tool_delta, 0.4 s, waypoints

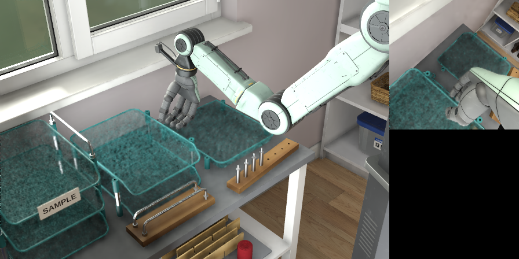R -107 873 1364, -52 74 -43, 46 67 58, 27, tips 19 33 149, 27 79 150, 5 79 149, -16 80 146. Base. Camera 1032, -1 56 83, 100 3 0

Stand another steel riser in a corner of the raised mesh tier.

R494495488500499500500t500500500i500500500m500500500r500500500 B500500500
